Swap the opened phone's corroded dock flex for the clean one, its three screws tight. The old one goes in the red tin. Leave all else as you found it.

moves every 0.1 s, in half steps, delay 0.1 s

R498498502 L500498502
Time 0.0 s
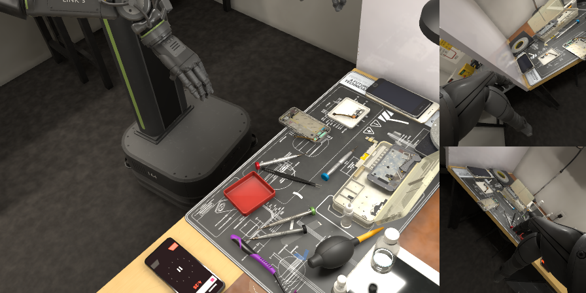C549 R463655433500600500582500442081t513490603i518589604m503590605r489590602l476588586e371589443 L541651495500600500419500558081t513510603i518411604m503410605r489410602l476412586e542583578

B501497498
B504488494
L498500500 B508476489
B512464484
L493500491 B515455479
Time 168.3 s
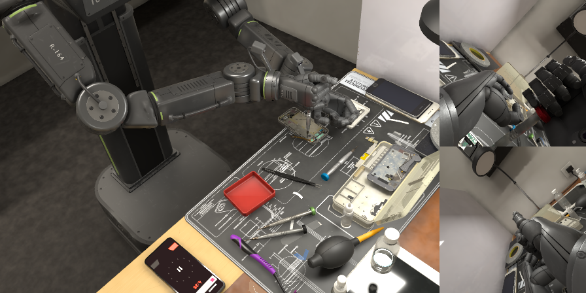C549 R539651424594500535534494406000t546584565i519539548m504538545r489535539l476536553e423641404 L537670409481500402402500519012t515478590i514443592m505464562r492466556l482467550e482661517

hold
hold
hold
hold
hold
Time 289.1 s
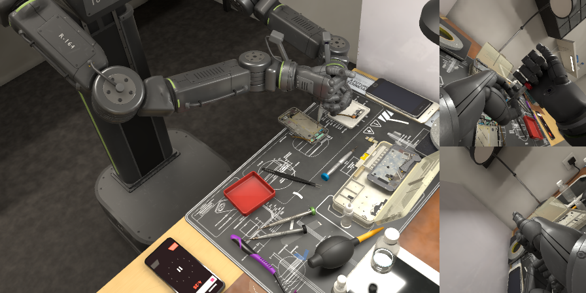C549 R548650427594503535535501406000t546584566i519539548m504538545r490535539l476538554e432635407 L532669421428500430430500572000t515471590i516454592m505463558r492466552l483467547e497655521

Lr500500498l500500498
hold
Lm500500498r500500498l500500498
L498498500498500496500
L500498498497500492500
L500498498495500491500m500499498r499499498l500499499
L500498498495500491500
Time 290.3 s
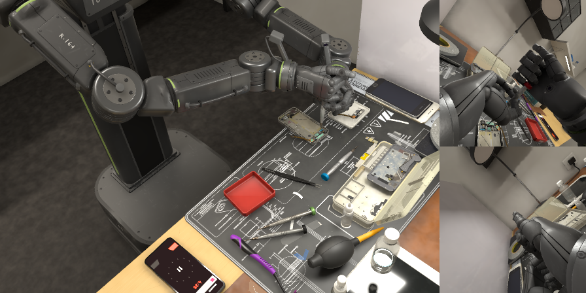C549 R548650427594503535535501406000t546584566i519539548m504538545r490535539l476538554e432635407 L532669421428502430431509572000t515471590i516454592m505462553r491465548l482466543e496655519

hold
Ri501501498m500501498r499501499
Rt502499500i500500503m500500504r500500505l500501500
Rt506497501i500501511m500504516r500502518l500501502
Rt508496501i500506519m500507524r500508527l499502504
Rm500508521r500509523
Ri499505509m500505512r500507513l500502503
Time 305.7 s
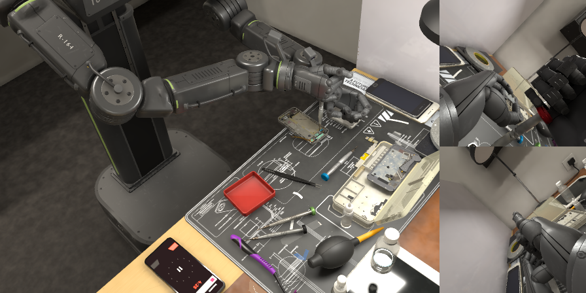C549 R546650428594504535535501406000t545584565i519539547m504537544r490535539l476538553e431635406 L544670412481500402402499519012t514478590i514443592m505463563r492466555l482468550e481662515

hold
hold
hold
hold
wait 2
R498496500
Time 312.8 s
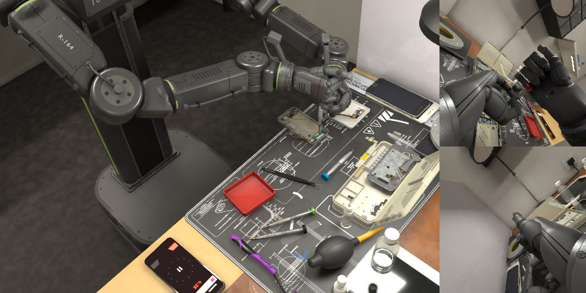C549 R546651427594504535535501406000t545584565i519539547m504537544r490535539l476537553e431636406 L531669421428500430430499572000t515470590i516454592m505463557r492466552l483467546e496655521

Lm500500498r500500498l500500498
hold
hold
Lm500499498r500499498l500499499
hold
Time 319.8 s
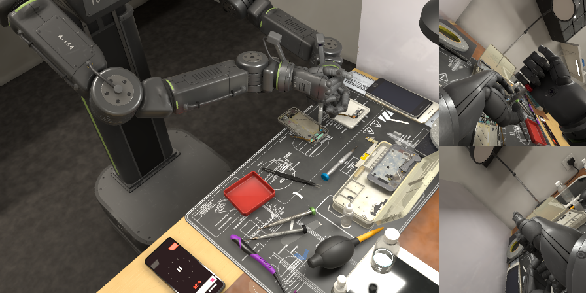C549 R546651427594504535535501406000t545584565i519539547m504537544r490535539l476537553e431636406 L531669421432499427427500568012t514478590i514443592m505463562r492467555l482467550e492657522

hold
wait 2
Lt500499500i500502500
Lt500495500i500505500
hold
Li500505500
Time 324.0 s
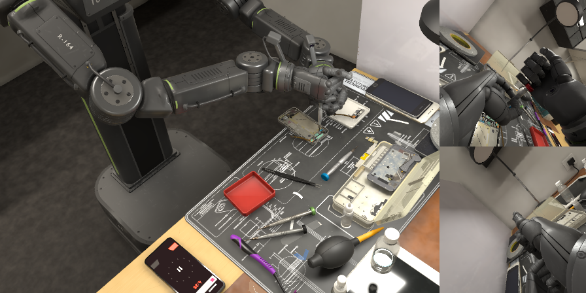C549 R546651427594504535535501406000t545584565i519539547m504537544r490535539l476537553e431636406 L532670421451501413413500549000t515471590i516455591m506462553r491465548l482464543e484660526

L494500503498456500500
L496500500498456500500
L496500500498454500500
L496500500500454500500
L496500500500454500500
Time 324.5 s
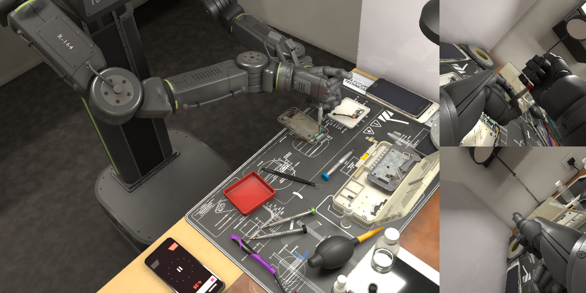C549 R546651427594504535535501406000t545584565i519539547m504537544r490535539l476537553e431636406 L532670421477500403403500523000t515471590i516455591m506462553r491465548l482464543e473663526

L496498500500454500500
L496500500500458500500
L496500500500470500500
hold
hold
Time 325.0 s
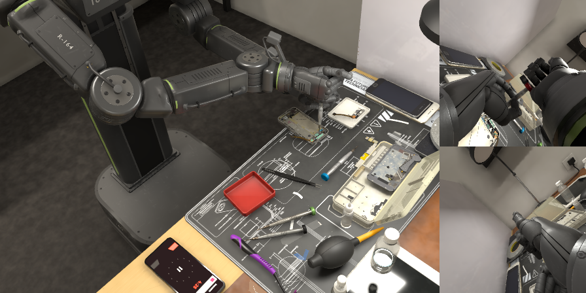C549 R546651427594504535535501406000t545584565i519539547m504537544r490535539l476537553e431636406 L533670421508500400400500492000t515471590i516455591m506462553r491465548l482464543e454665515

L500498500
hold
L500498500500498500500
hold
hold
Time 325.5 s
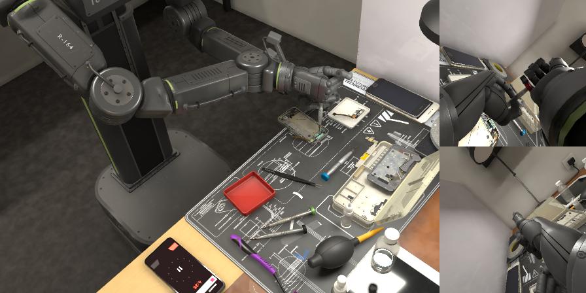C549 R546651427594504535535501406000t545584565i519539547m504537544r490535539l476537553e431636406 L533670421510500401401500490000t515471590i516455591m506462553r491465548l482464543e454665515

hold
hold
hold
hold
hold
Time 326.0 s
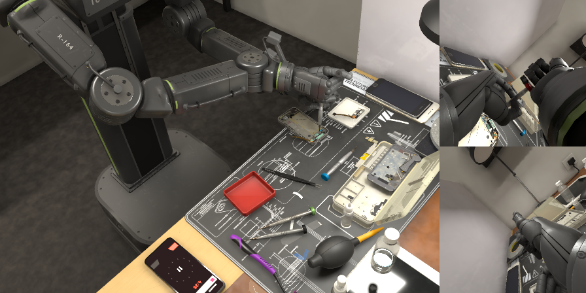C549 R546651427594504535535501406000t545584565i519539547m504537544r490535539l476537553e431636406 L533670421511500401401500489000t515471590i516455591m506462553r491465548l482464543e453665514

hold
hold
hold
Lt499494498i501506497r500499499
hold
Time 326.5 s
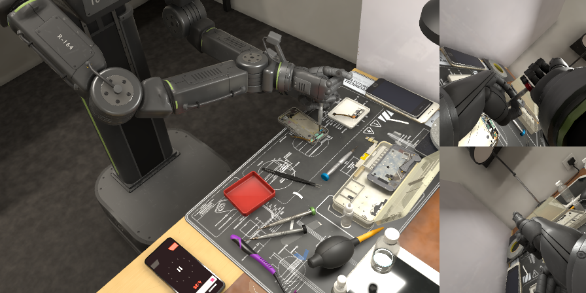C549 R546651427594504535535501406000t545584565i519539547m504537544r490535539l476537553e431636406 L533670421511500401401500489000t515471590i516455591m506462553r491465548l482464543e453665514

hold
hold
hold
hold
hold
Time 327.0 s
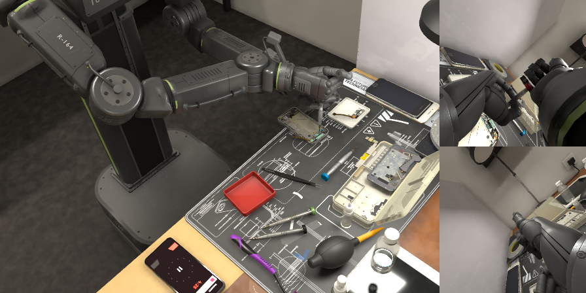C549 R546651427594504535535501406000t545584565i519539547m504537544r490535539l476537553e431636406 L533670421511500401401500489000t515471590i516456592m506462553r491464547l482464543e453665515

hold
hold
hold
Lt500496498i501504498
Lt500499500i500501500
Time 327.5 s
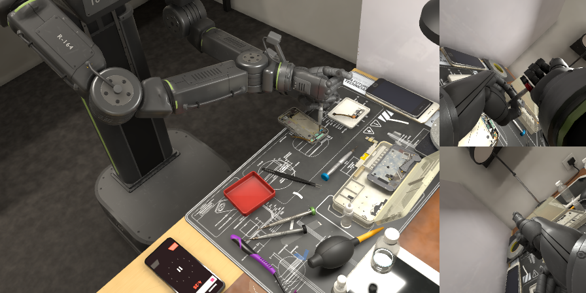C549 R546651427594504535535501406000t545584565i519539547m504537544r490535539l476537553e431636406 L533670421511500401401500489000t515471590i516456592m506462553r492464547l482464543e453665515

Lt500501500i500499500
Lt500502500i500498500
Lt500502500i500498500
Lt500502500i500497500
Lt499507501i498491499m500501502r500500501l500500501
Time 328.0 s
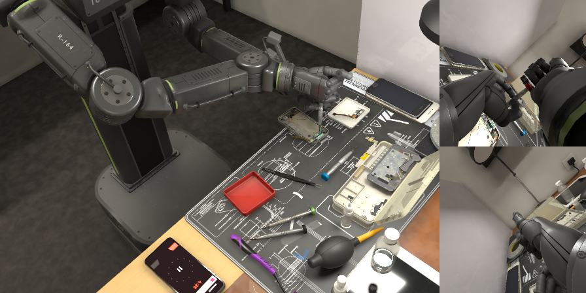C549 R546651427594504535535501406000t545584565i519539547m504537544r490535539l476537553e431636406 L533670421511500401401500489003t515473590i516454592m506462553r491464547l482464543e453665514

Lt499508501i498490500m500500505r500503503l500502504
Lt499505500m500500505r500502505l500501503
Lt500500499m500500505r500501503l501502504
Lt500498500i500499500m500500504r500500502l500500502
Lm500501504r500499503
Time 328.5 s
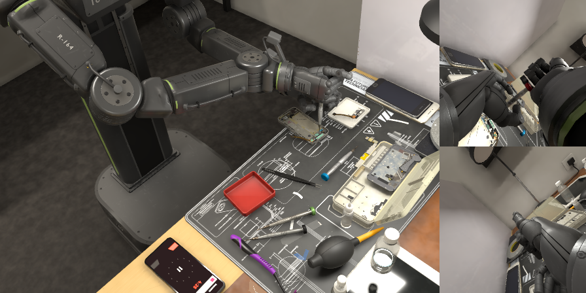C549 R546651427594504535535501406000t545584565i519539547m504537544r490535539l476537553e431636406 L533670421511500401401500489015t514480590i514443592m506462558r492466551l482466546e453665514

Ll500500501
Lr500499503l500500501
L498498504500502500500r500500502l500500501
L496494519500508500500l500500501
L499492530500514500500
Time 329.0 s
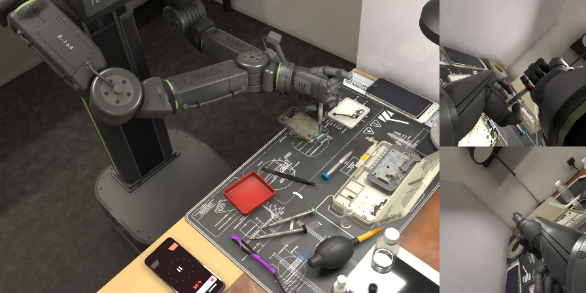C549 R546651427594504535535501406000t545584565i519539547m504537544r490535539l476537553e431636406 L533670421510500401401500490012t514478591i514443592m506463562r492465555l482466548e454665515

L508492535500518500500
L522496530500520500500
L540498516500522500500e572490530
L555498502500520500500e579490507
L561500487500520500500e581488491
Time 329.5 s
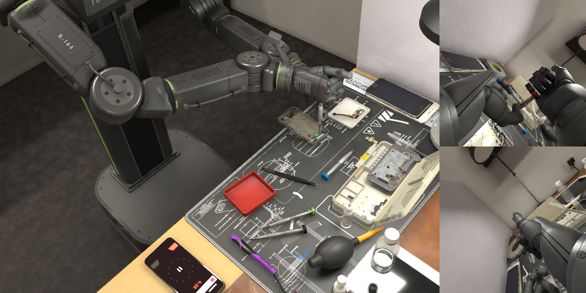C549 R546651428594504535535501406000t545584565i519539547m504537544r490535539l476537553e431636406 L536669426498500400400500502012t514478591i514443592m506463562r492466555l482466549e466664528

L555500474500520500500e578488477
L535498456500520500500e566488464
L516498444500518500500e551490456
L497500438
L488504445
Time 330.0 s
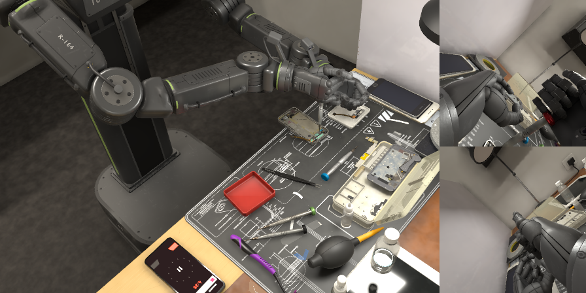C549 R546651427594504535535501406000t545584565i519539547m504537544r490535539l476537553e431636406 L545669420483499401401500517012t514478591i514443592m506463562r492466555l482466549e481662522

L488502463
hold
hold
hold
hold
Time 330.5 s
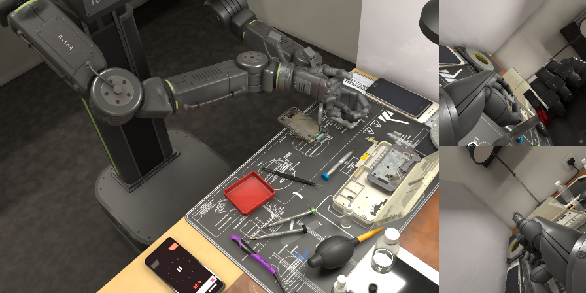C549 R546651427594504535535501406000t545584565i519539547m504537544r490535539l476537553e431636406 L544670413481500402402499519012t514478591i514443592m506463562r492466555l482466549e482662516

hold
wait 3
L492498503
L485498506
L485498508
L491498511
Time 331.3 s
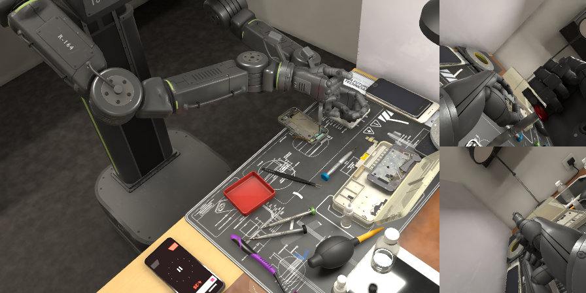C549 R546651427594504535535501406000t545584565i519539547m504537544r490535539l476537553e431636406 L543670413481500402402499519012t514478591i514443592m506463562r492466555l482466549e482662517

L497498512
L499498512
L498500514
L498500514
L497500512
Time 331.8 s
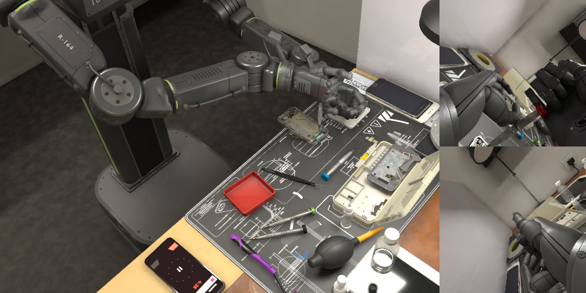C549 R546651427594504535535501406000t545584565i519539547m504537544r490535539l476537553e431636406 L543670416481500402402499519011t514477591i514443592m506463562r492466555l482466549e481662519

L499500512t500501500
L499498512
L499498512
L503498508t500502500
L506498501
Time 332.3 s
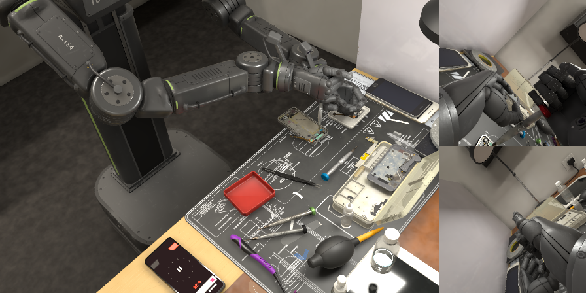C549 R546651427594504535535501406000t545584565i519539547m504537544r490535539l476537553e431636406 L543670418481500402402499519012t514478590i514443592m506463562r492466555l482466549e480662521

L507498489
L501496478t500499500
L495496470t500499500
L491496471
L490496481
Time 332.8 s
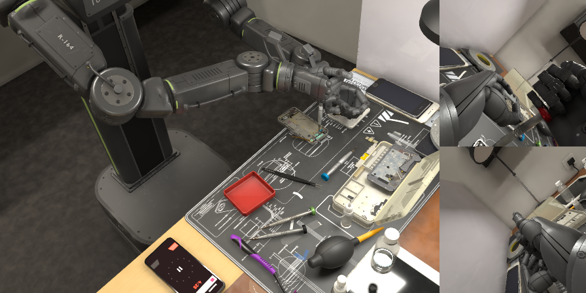C549 R546651427594504535535501406000t545584565i519539547m504537544r490535539l476537553e431636406 L544670415481500402402499519012t514478590i514443592m506463562r492466555l482466549e481662519

L489498491
L490498503
L493498509
L497498512
L499500512
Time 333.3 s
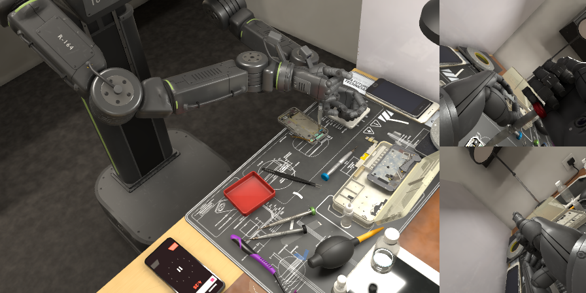C549 R546651427594504535535501406000t545584565i519539547m504537544r490535539l476537553e431636406 L542669414481500402402499519011t514477590i514443592m506463562r492466555l482466549e481662518

L500500514
L500500514
L500500514t500502501
L497500512
L497500512
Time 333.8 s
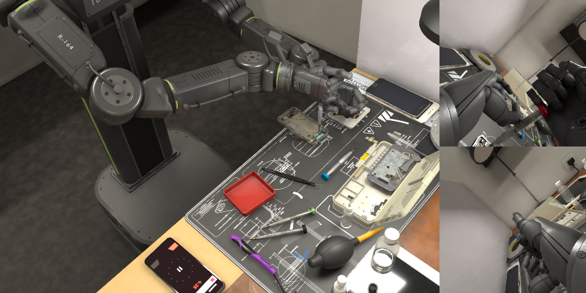C549 R546651427594504535535501406000t545584565i519539547m504537544r490535539l476537553e431636406 L543670417481500402402499519011t514477590i514443592m506463562r492466555l482466549e480662520

L499498512t500502500
L503498508
L508498501
L507498487
L503496477t500499500
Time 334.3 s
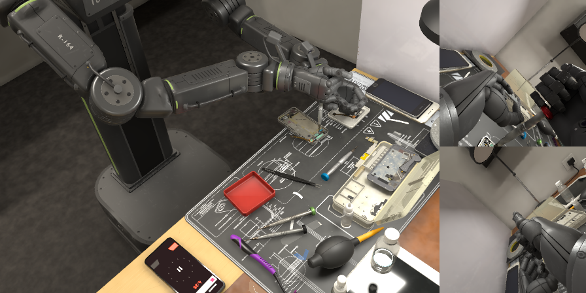C549 R546651428594504535535501406000t545584565i519539547m504537544r490535539l476537553e431636406 L544670418481500402402499519013t514479591i514443592m506463562r492466555l482466549e480662521

L499496470
L497498470
L496498478
hold
hold
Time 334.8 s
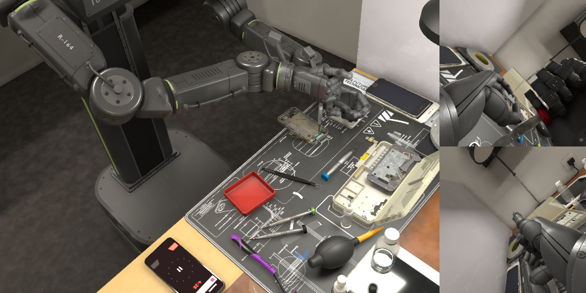C549 R546651427594504535535501406000t545584565i519539547m504537544r490535539l476537553e431636406 L544670413481500402402500519012t514478591i514443592m506463562r492466555l482466549e481662516

hold
hold
hold
hold
hold
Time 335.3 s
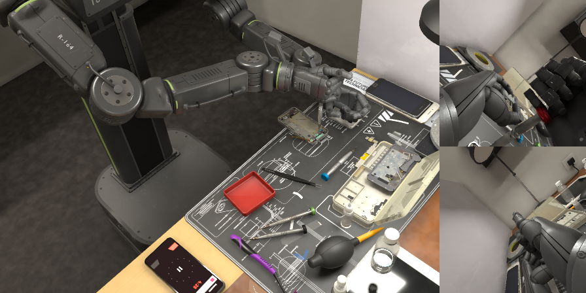C549 R546651427594504535535501406000t545584565i519539547m504537544r490535539l476537553e431636406 L544670413481500402402499519012t514478591i514443592m506463562r492466555l482466549e481662516

hold
hold
hold
hold
hold
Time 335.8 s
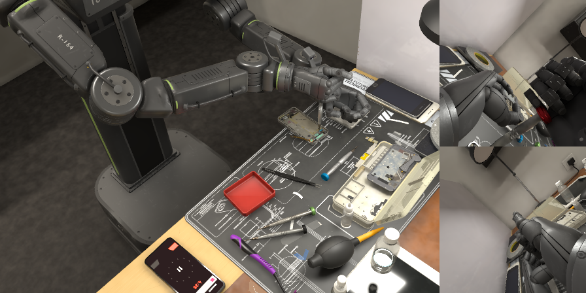C549 R546651427594504535535501406000t545584565i519539547m504537544r490535539l476537553e431636406 L544670413481500402402499519012t514478591i514443592m506463562r492466555l482466549e481662516

hold
hold
hold
hold
hold
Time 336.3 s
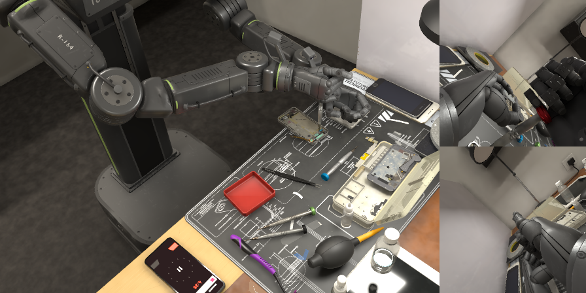C549 R546651427594504535535501406000t545584565i519539547m504537544r490535539l476537553e431636406 L544670413481500402402499519012t514478591i514443592m506463562r492466555l482466549e481662516

hold
hold
hold
hold
hold
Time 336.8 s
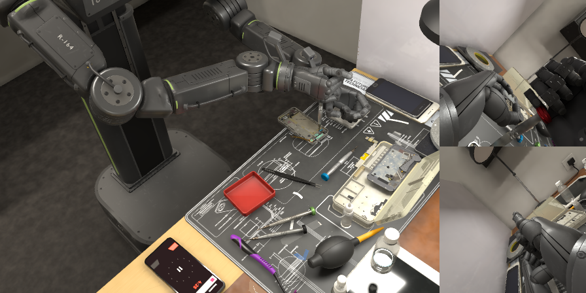C549 R546651427594504535535501406000t545584565i519539547m504537544r490535539l476537553e431636406 L544670413481500402402499519012t514478591i514443592m506463562r492466555l482466549e481662516

hold
hold
hold
hold
hold
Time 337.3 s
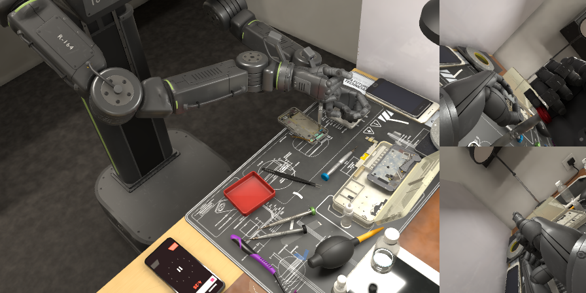C549 R546651427594504535535501406000t545584565i519539547m504537544r490535539l476537553e431636406 L544670413481500402402499519012t514478591i514443592m506463562r492466555l482466549e481662516

hold
hold
hold
hold
hold
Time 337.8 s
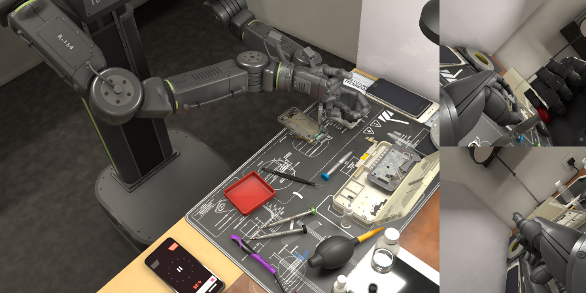C549 R546651427594504535535501406000t545584565i519539547m504537544r490535539l476537553e431636406 L544670413481500402402499519012t514478591i514443592m506463562r492466555l482466549e481662516

hold
hold
hold
hold
hold
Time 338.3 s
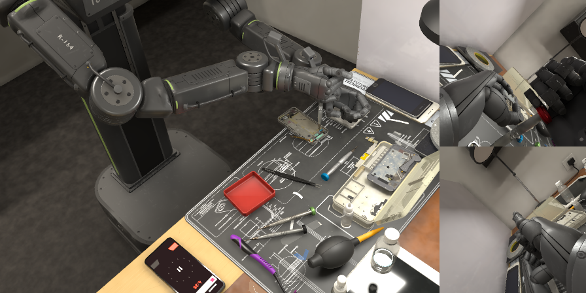C549 R546651427594504535535501406000t545584565i519539547m504537544r490535539l476537553e431636406 L544670413481500402402499519012t514478591i514443592m506463562r492466555l482466549e481662516

hold
hold
hold
hold
hold
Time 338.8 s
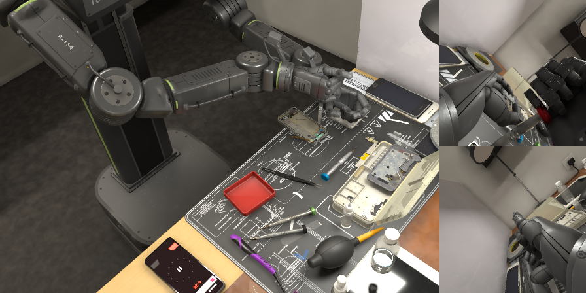C549 R546651427594504535535501406000t545584565i519539547m504537544r490535539l476537553e431636406 L544670413481500402402499519012t514478591i514443592m506463562r492466555l482466549e481662516

hold
hold
R496498500 L492496501
L486496504
L487498508
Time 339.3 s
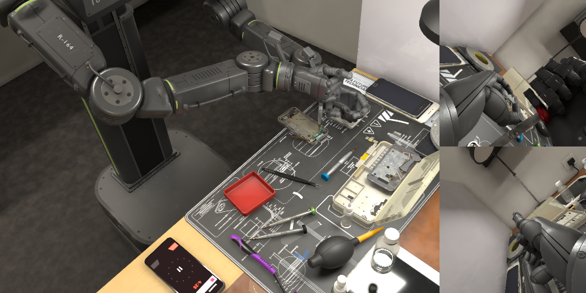C549 R546651427594504535535501406000t545584565i519539547m504537544r490535539l476537553e431636406 L543669413481500402402499519012t514478591i514443592m506463562r492466555l482466549e481662516

L491498511
L497498512
L499498512
L499500512
L499500512
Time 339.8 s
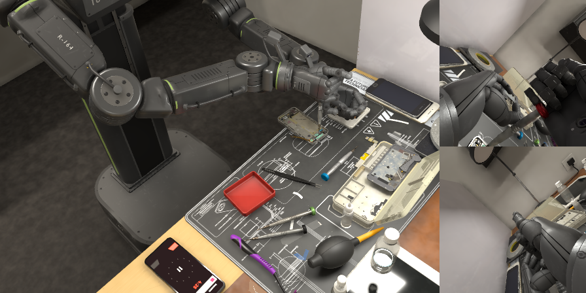C549 R546651427594504535535501406000t545584565i519539547m504537544r490535539l476537553e431636406 L543669415481500402402499519012t514478591i514443592m506463562r492466555l482466549e480662519

L500500514
L500500514
R498498500 L500498514
L499498512
L503498508t500501500
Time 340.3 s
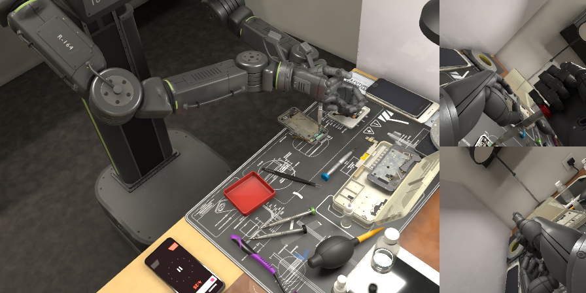C549 R546651428594504535535501406000t545584565i519539547m504537544r490535539l476537553e431636406 L543670418481500402402499519012t514478590i514443592m506463562r492466555l482466549e480662521

L506500499
L505498487
L501496478
L495496472
L491496473e510496483
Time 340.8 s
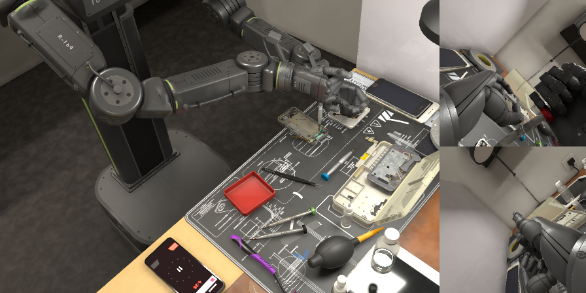C549 R546651427594504535535501406000t545584565i519539547m504537544r490535539l476537553e431636406 L544670416481500402402500519012t514478591i514443592m506463562r492466555l482466549e480662519

L488496479
L489496491
L492500503
L495500509
L497500512
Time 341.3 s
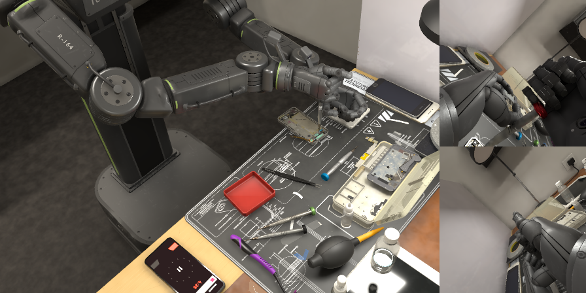C549 R546651428594504535535501406000t545584565i519539547m504537544r490535539l476537553e431636406 L542669414481500402402499519012t514478590i514443592m506463562r492466555l482466549e481662518

L497498512
L500498514
R498496500 L500500514
L499500512
L497500512
